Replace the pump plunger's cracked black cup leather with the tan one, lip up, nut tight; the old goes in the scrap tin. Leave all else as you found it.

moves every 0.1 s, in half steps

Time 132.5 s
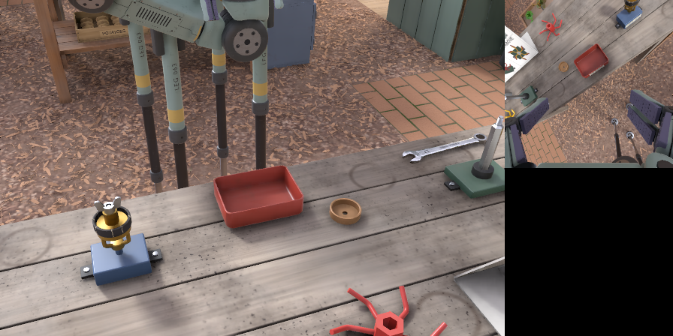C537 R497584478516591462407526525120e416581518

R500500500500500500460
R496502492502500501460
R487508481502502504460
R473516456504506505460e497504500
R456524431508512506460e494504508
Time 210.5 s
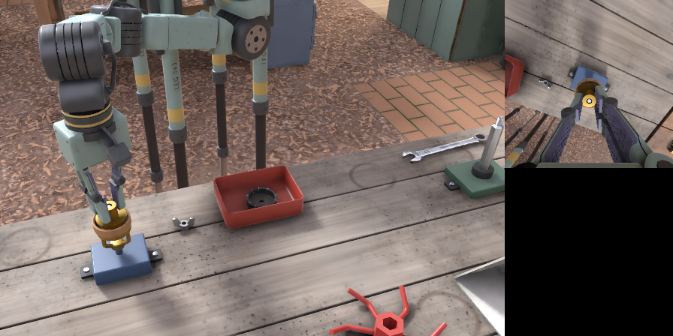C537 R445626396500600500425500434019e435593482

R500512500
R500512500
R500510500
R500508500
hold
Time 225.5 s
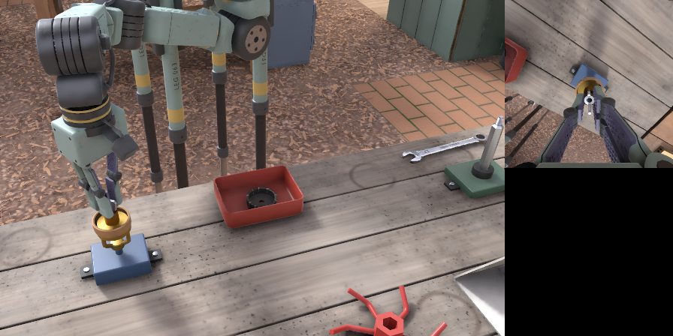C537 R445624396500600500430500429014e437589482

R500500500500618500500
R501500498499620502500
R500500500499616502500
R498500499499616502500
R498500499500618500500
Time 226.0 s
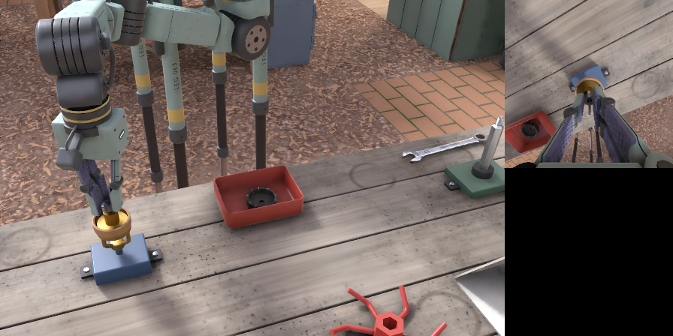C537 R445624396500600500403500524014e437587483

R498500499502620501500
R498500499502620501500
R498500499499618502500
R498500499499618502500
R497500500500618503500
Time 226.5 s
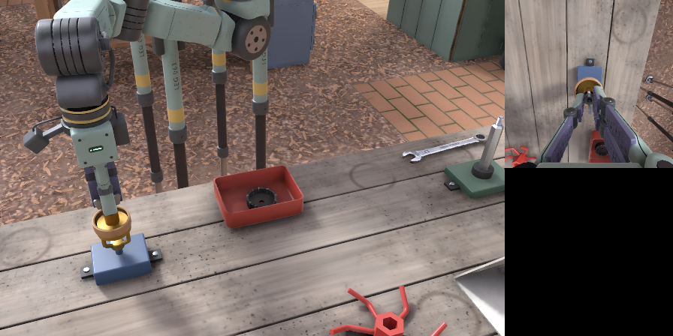C537 R445624396500600500473500596014e438584484

R497500500502616501500
R497500500500616500500e498502499
R497500500500618500500
R499500502500614500500
R499500502500604503500
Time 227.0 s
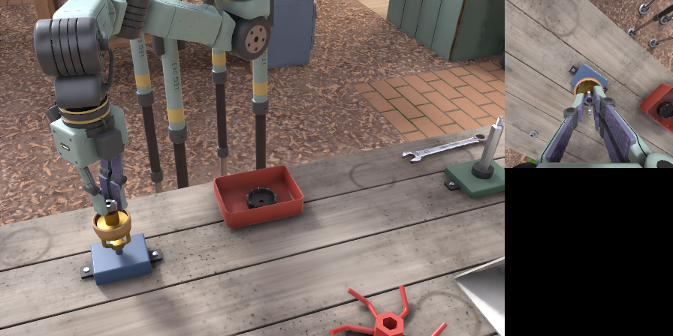C537 R445624396500600500568500574014e438583484

R499500502502588501500e500508497
R499500502500562500500
R499500502500540500500
R499500502500520500500
hold
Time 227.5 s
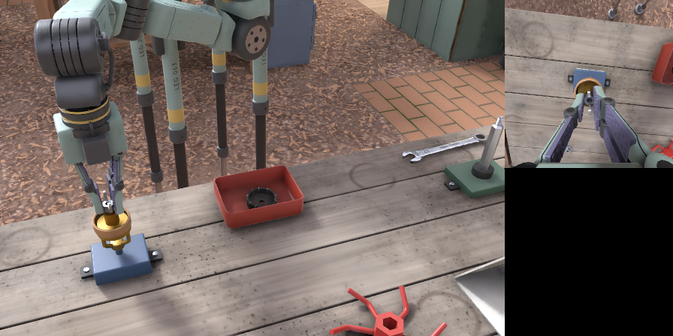C537 R445624396500600500591500541014e438583484

hold
R499500502500496500532
R499500502500490500500
R499500502500472500500
R501498498500452500500
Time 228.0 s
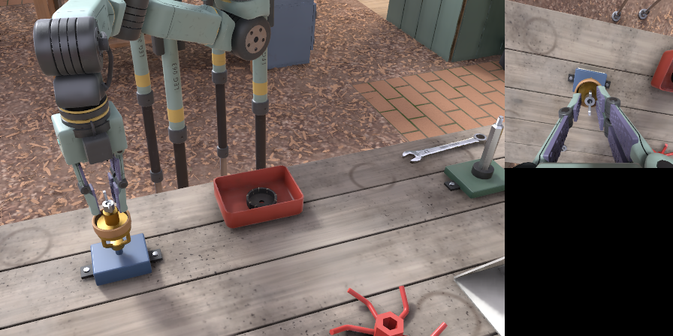C537 R444624396500600500586500552029e438584484

R501500498500424500500
R503500500500400500500
R500500500500390500500
R500500500500388500500
R500502500500386500500
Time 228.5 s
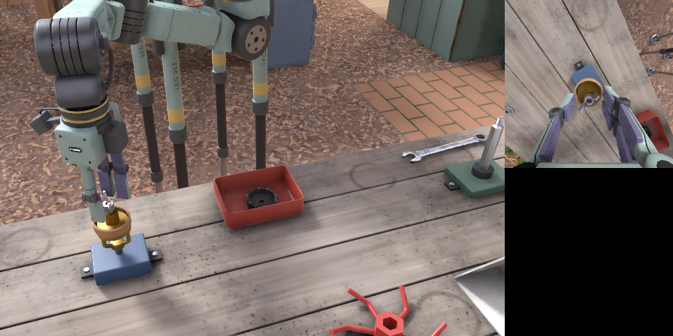C537 R445624396500600500513500599046e437586483

R503500500500388500500
R503500500500388500500
R502500501500388500500
R500500500500386500500
R500500500500386500500
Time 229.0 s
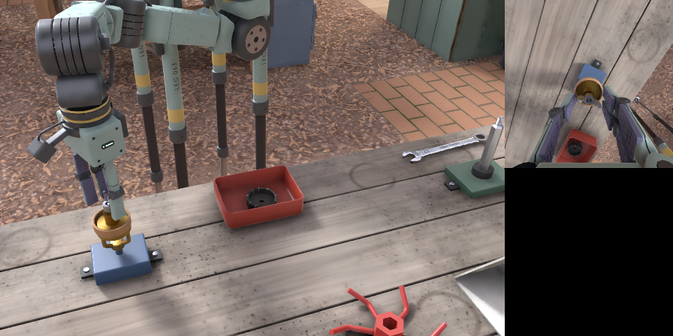C537 R445624396500600500424500565046e437588483

R500500500500386500500
R502500501502388501500
R499500502502386501500
R500500500501386498500
R499500502501388498500
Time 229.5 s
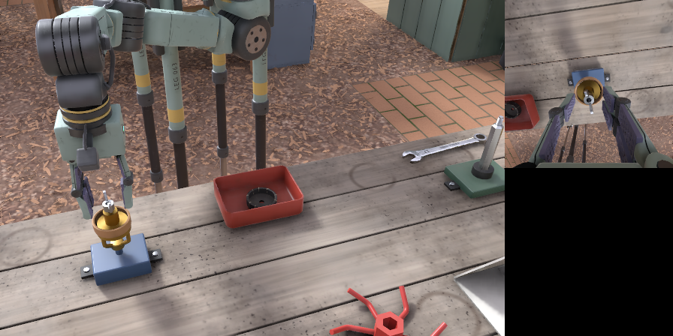C537 R445624396500600501404500471046e437590482

R500500500500386500500
R500500500500386500500
R500500500500386500500
R500500500501388498500
R499500502501386498500
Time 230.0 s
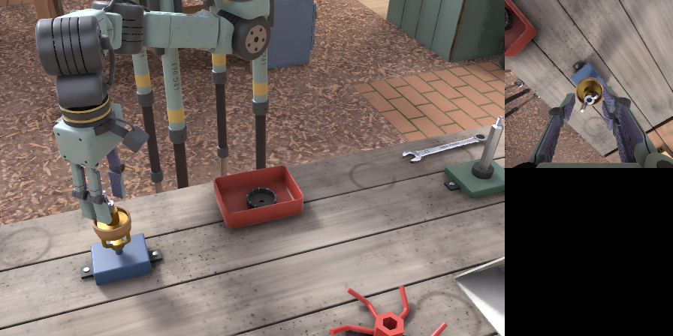C537 R445624396500600501473501404046e436591482

R499500502500388500500
R500500500500388500500
R498500499500386500500
R498502499500386500500
R498500499500386500500
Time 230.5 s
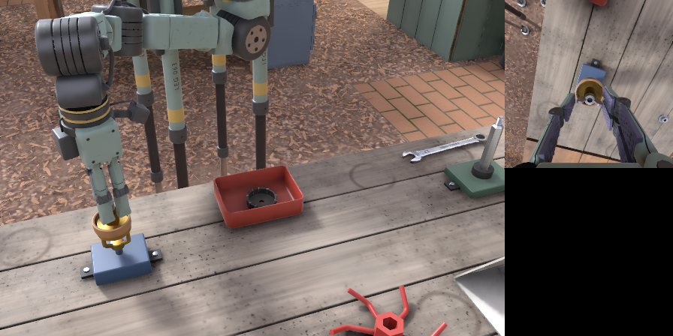C537 R445624396500600500566500425046e436593481

R500500500500390500500
R501500498501396498500
R500500500501412498500
R500500500500436500500
R500500500500458500500
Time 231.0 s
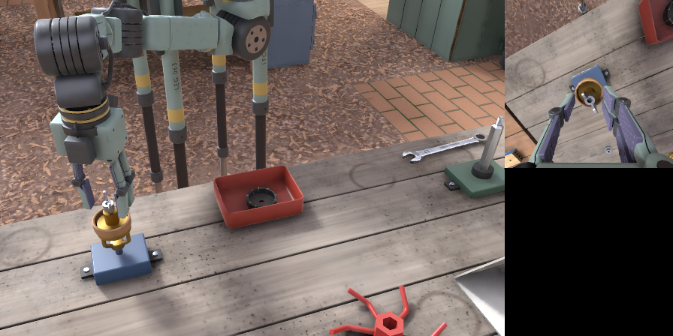C537 R445624396500600500600500491046e436593481

R500500500500480500500
hold
hold
R500500500500502500460
R500500500500502500460
R500500500500502500460
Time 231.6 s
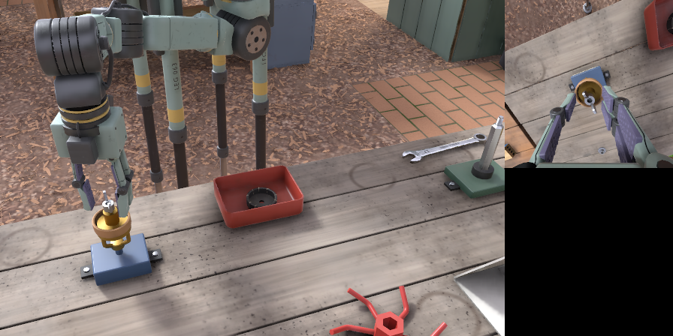C537 R445624396500600500600500496040e436593481

R500500500500502500460
R500500500500506500500
R500500500500516500500
R497500500500536500500
R499500502500558500500
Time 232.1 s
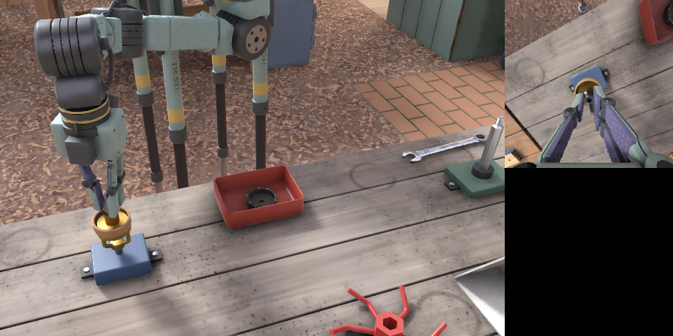C537 R445624396500600500599500484015e436593481

R499500502500584500500
R499500502500602500500
R499500502500610500500
R500500500500612500500
R500500500500612500500
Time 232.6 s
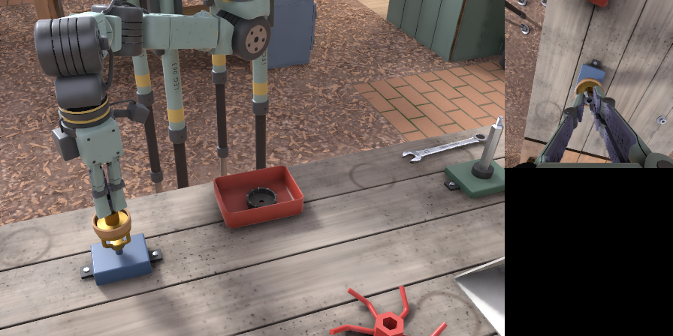C537 R445624396500600500552500415014e436592481

R500500500500612500500e499500502
R500500500500610503500
R500500500502614501500
R500500500500614500500
R500500500499612502500
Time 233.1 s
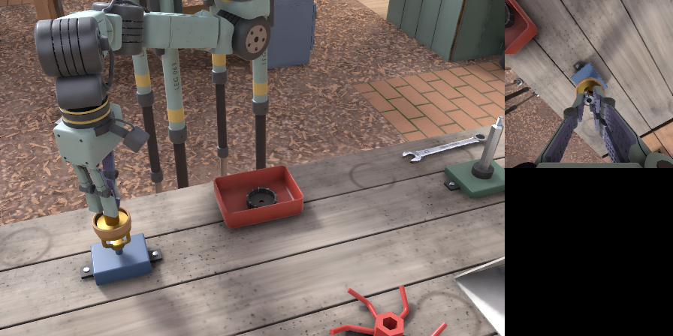C537 R445624396500600500457501410014e436592481

R500500500499614502500
R500500500499614502500
R500500500499614502500
R500500500499612502500
R500500500500612503500
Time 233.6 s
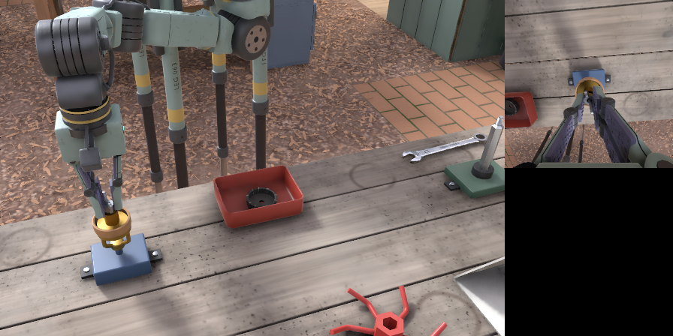C537 R445624396501600500401501486014e436590482

R500500500500614503500
R498500499500612503500
R498500499500610500500
R498500499500612500500
R498500499502614501500
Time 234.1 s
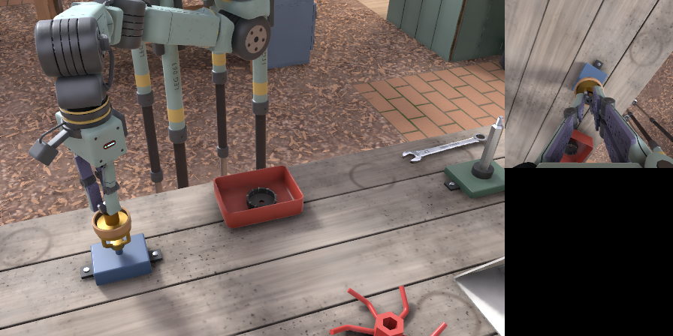C537 R445624396501600500433500575014e437588483

R498500499502614501500
R498500499502612501500e503498502
R498500499502612501500
R498500499502614501500
R497500500502612501500
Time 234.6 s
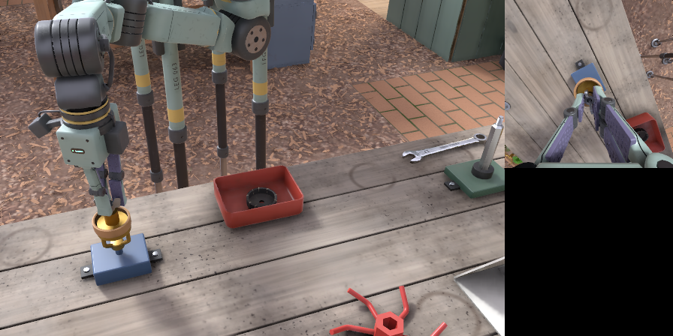C537 R445625396500600500526500597014e437587483

R497500500502610501500
R497500500502600501500
R499500502502584501500
R499500502500560500500
R499500502500540500500
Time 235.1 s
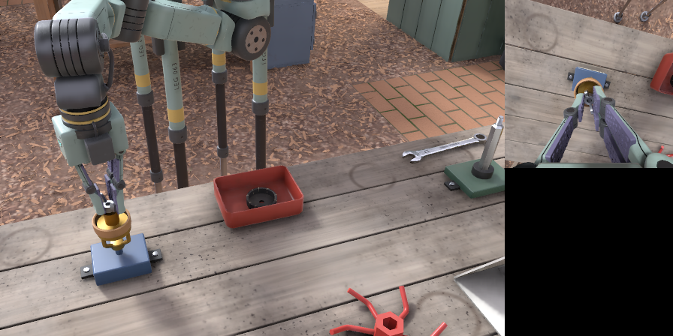C537 R445625396500600500587500548014e438584484

R499500502502520501500
hold
hold
R499500502500496500532
R499500502500490500500
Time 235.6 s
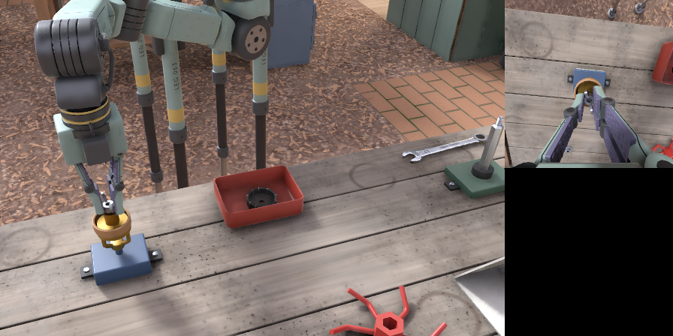C537 R445625396500600500591500541016e438584484

R500500500502472501500
R501500498502452501500
R501500498500424500500
R500500500500402500500
R500500500500388500500
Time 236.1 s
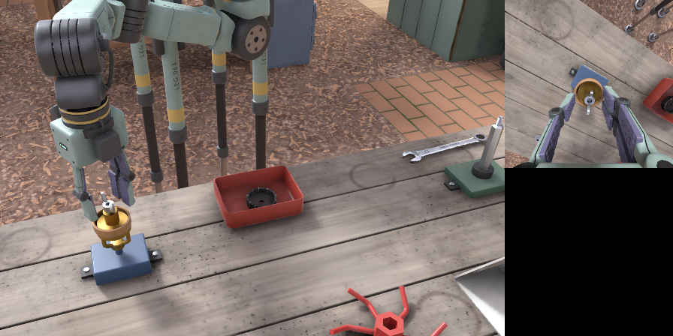C537 R445624396500600500559500581046e438585483

R501502498500388500500
R500500500500386500500
R502500501501386498500
R502500501501384498500
R503500500500386500500
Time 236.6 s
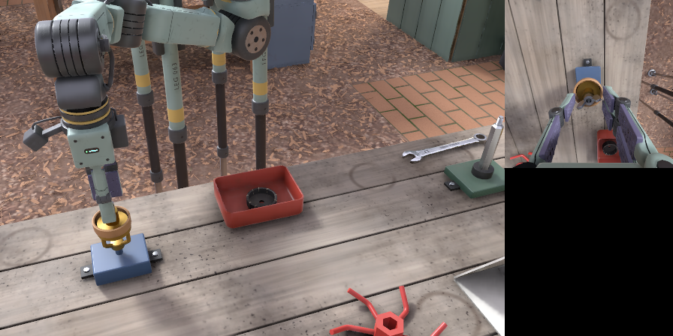C537 R445625396500600501464500593046e437588483

R500500500500388500500
R500500500500388500500
R500500500500388500500
R500500500500386500500
R499500502500386500500
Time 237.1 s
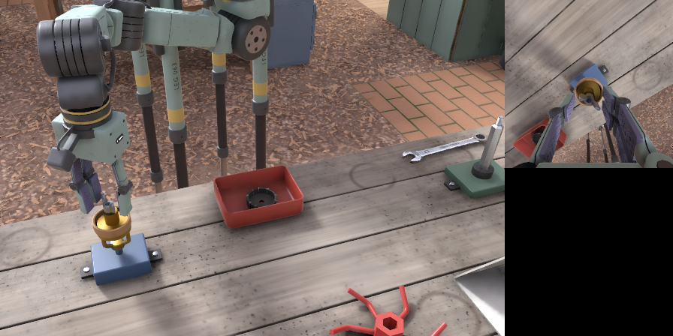C537 R445625396500600500402500521046e437589482

R502500501501386498500
R499500502500388500500
R500500500500386500500
R499500502500386500500
R500500500501386498500
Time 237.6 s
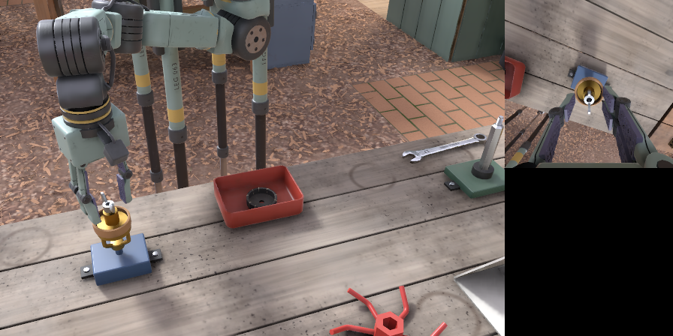C537 R445624396500600500430500429046e436591482

R500502500500386500500
R500500500500388500500
R500500500500388500500
R498500499500386500500
R498500499500386500500
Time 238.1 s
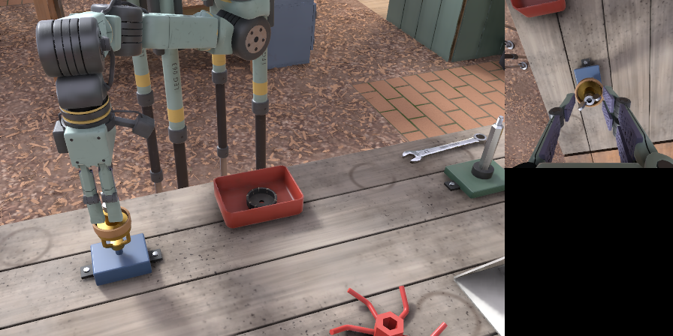C537 R445625396500600500523500403046e436593482

R500500500500388500500
R500500500500388500500
R500500500500388500500
R498500499502400501500
R500500500502410501500
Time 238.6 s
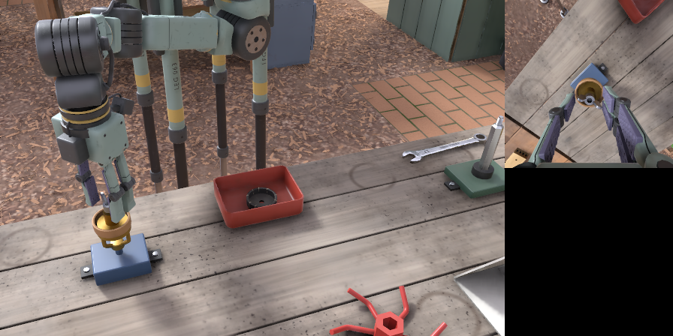C537 R445624396500600500593500463046e436593481

R500500500500436500500
R500500500500458500500
R500500500500480500500
hold
hold
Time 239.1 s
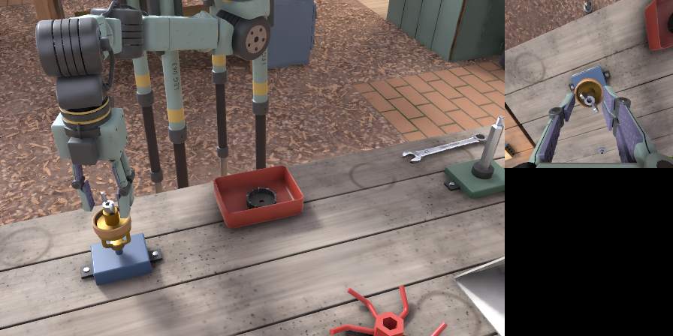C537 R445625396500600500600500496046e436594481

hold
R500500500500500500460
R498500499500500500460
R498500499500502500460
R500500500500504500460
R502500501500508500464
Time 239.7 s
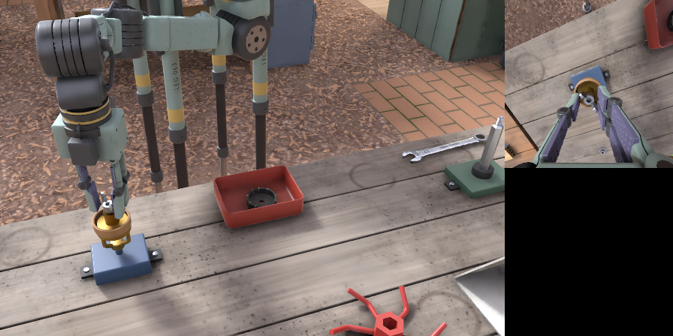C537 R445625396500600500600500495025e436594481

R497500500500514500500
R493500503500536500500
R498500503500558500500
R499500502500584500500
R499500502500602500500
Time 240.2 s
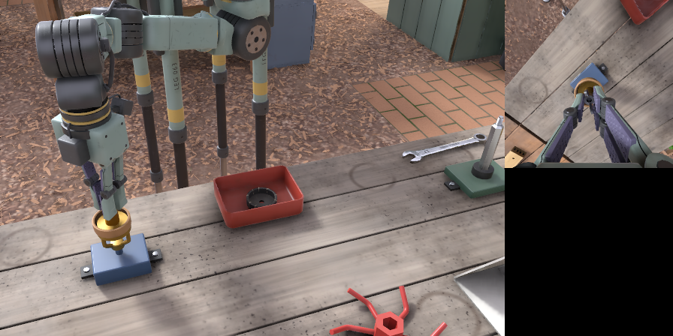C537 R445625396500600500586500449014e436593481

R499500502500612500500
R500500503500612500500
R500500503500614500500
R502500501500614500500
R502500501500612500500e499502502
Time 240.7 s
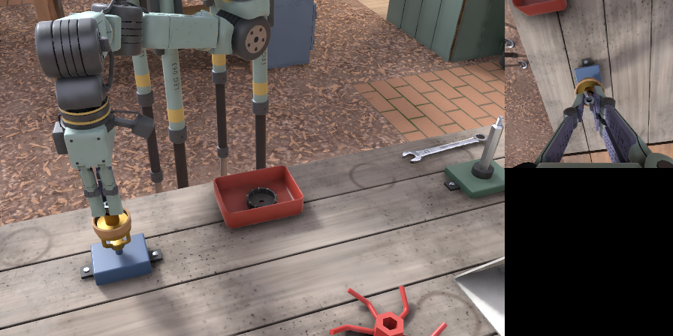C537 R445625396500600500505500400014e436592482

R502500501500612500500
R502500501500612500500
R501500498500612500500
R501500498500612500500
R501500498499612502500
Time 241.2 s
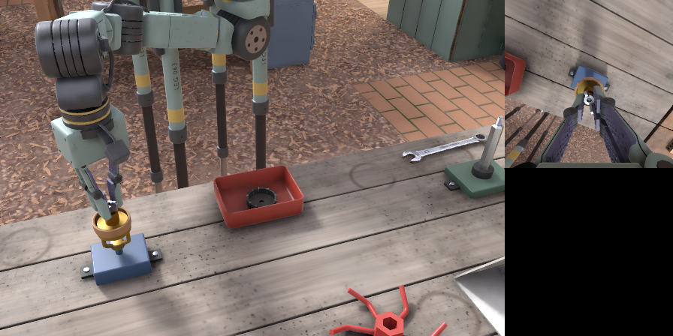C537 R445625396500600500419500441014e436592482

R501500498499614502500
R501500498500612500500
R500500497500610500500
R500500497500612500500
R500500497500612503500
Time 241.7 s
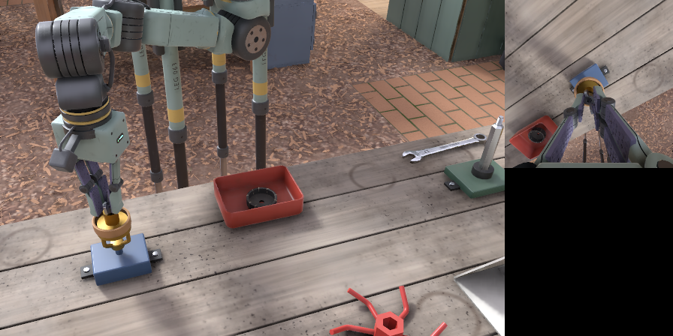C537 R445625396501600500406501535014e436590482

R500500497500612503500
R500500497499612502500
R497500498500614500500
R497500498500612500500
R497500498499612502500
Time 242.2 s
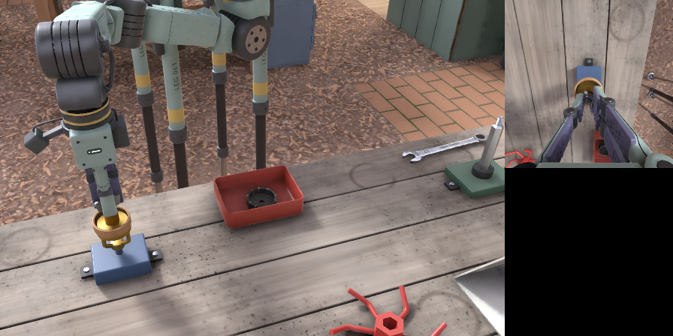C537 R445625396501600500477500597014e437588483

R498500499499612502500
R497500500499612502500
R497500500502612501500
R497500500502610501500
R497500500500600500500
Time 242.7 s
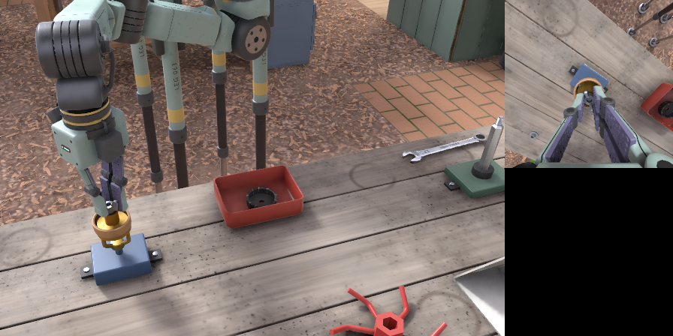C537 R445625396500600500568500573014e438585483

R497500500500584500500
R497500500500562500500
R497500500500540500500e499504494
R497500500500520500500
hold
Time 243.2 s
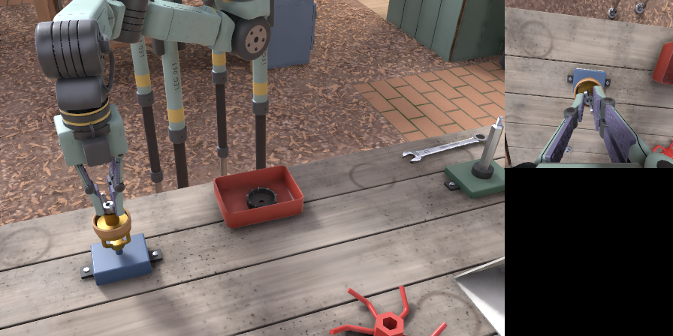C537 R445625396500600500591500541014e438585484

hold
R497500500500496500532
R497500500500490500500
R497500500500472500500
R500500500500452500500
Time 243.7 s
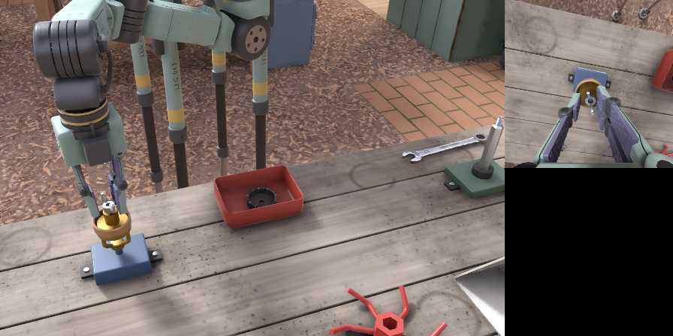C537 R444625396500600500586500552030e437585484

R503500500500424500500
R503500500502400501500
R500500500502388501500
R501500498500386500500
R500500500500390500500
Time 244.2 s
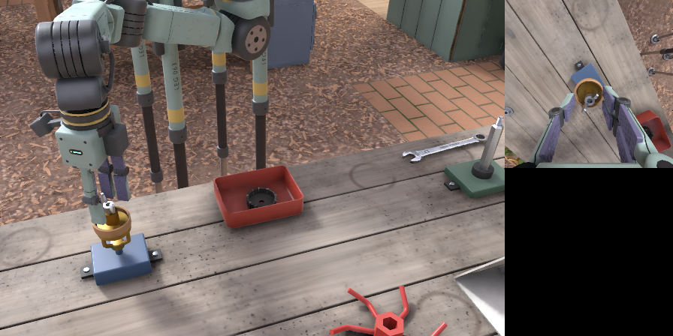C537 R445625396500600500514500599046e437587483

R502500501500388500500
R502500501501386498500
R500500500500388500500
R500500500500388500500
R500500500500386500500
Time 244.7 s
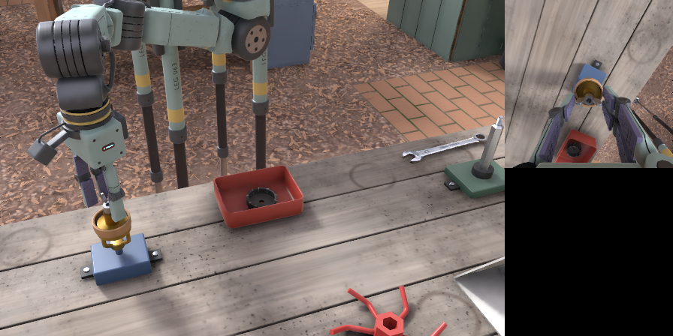C537 R445625396500600500424500565046e437589482

R500502500500388500500
R502500501500388500500
R500500503501386498500
R499500502501386498500
R500500500500386500500
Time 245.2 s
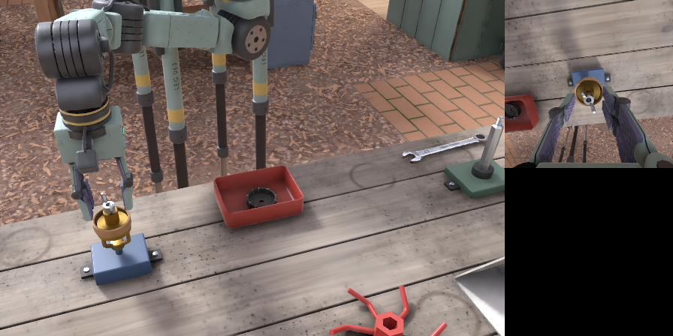C537 R445625396500600500404500471046e436591482

R500500500500386500500
R500500500500386500500
R500500500500388500500
R500500500500386500500
R499500502500388500500
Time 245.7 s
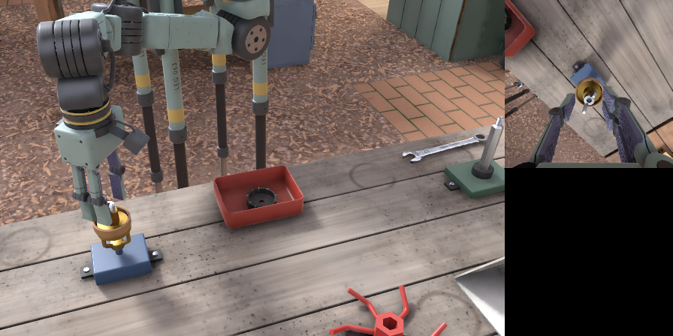C537 R445625396500600500473500404046e436592482

R497500500500386500500
R498500499500388500500
R498500499500388500500
R500500500500388500500
R500500500500388500500
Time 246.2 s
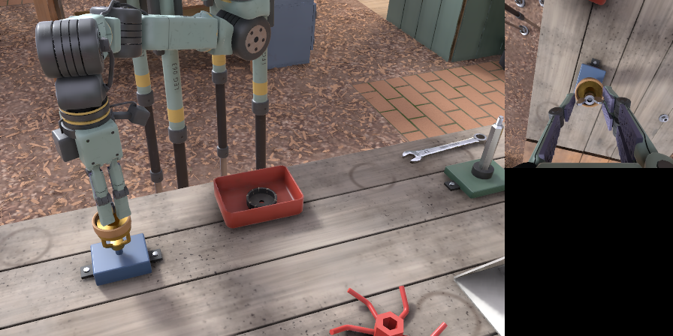C537 R445625396500600500566500425046e435593481

R500500500500388500500
R501500498502398501500
R500500500502412501500
R500500500500436500500
R500500500500458500500
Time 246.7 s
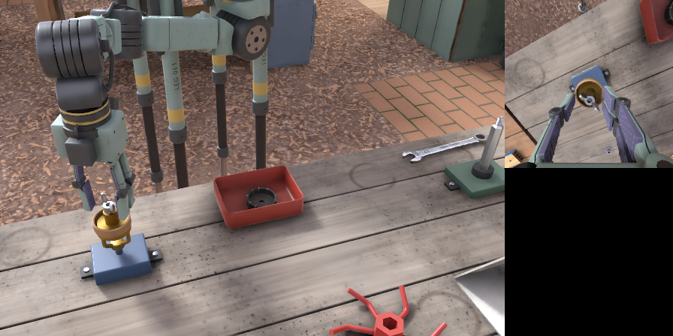C537 R445625396500600500600500490046e436594481

R500500500500480500500
hold
hold
R500500500500502500460
R500500500500502500460
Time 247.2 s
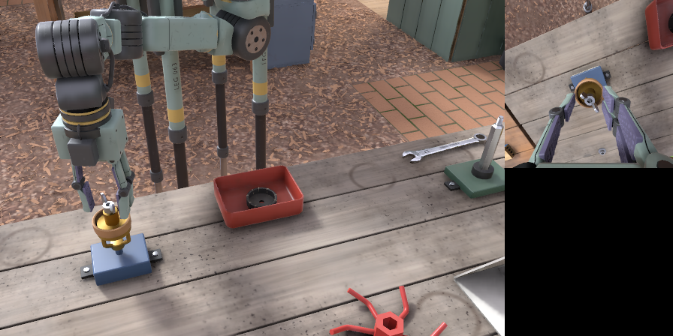C537 R445625396500600500600500496043e436594481

R500500500500502500460
R500500500500502500460
R500500500500506500500
R496500499500516500500
R494498501500536500500
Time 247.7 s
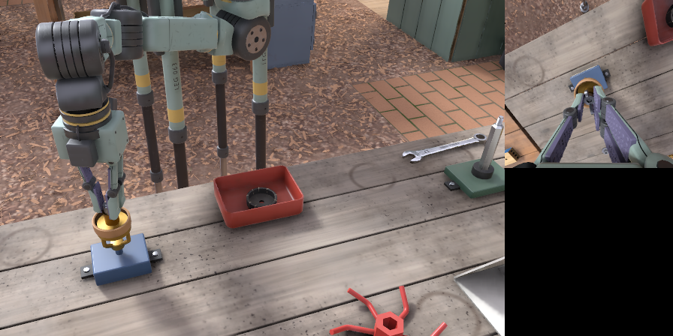C537 R445625396500600500599500488015e436594481

R499498502500558500500
R499498502500584500500
R499498502500602500500
R499498502500612500500
R499498502500612500500
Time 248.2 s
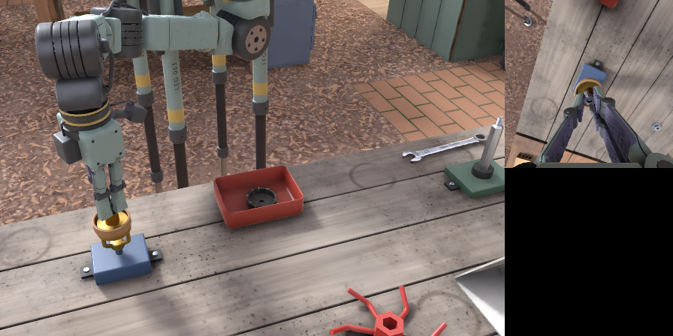C537 R445625396500600500560500420014e436593481

R500498500500614500500
R500498500500612500500
R500498500500614500500
R500498500500612500500
R500498500500612500500
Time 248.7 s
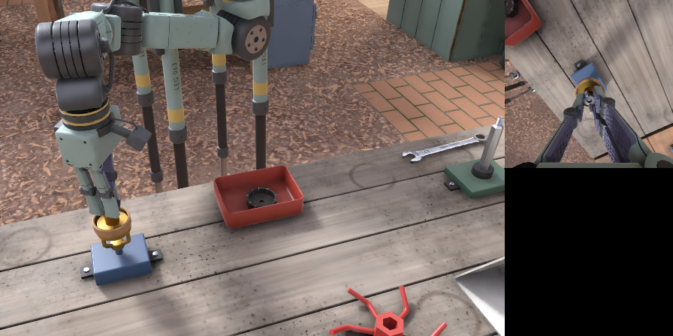C537 R445625396501600500466500406014e436592482

R501498498500614500500e501500498
R501498498502612501500
R501498498502612501500
R501498498499612502500
R500498497499610502500
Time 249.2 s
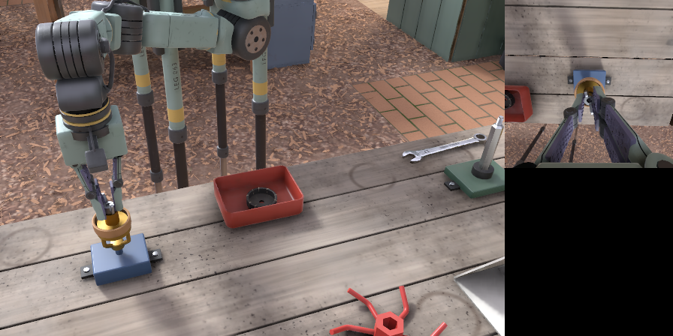C537 R445625396501600500403501477014e436591482

R500498497499612502500
R500498497499610502500
R500498497499614502500
R500498497500612503500
R498498499500612503500
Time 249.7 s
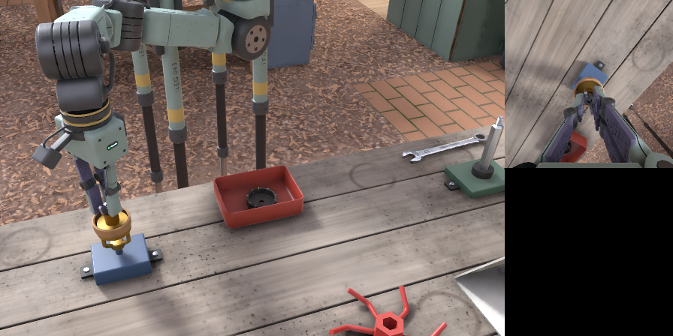C537 R445625396501600500427500569014e436590482

R497498498500612503500
R497498498500610500500
R497498498499614502500
R498498499500614503500
R498498499502612501500
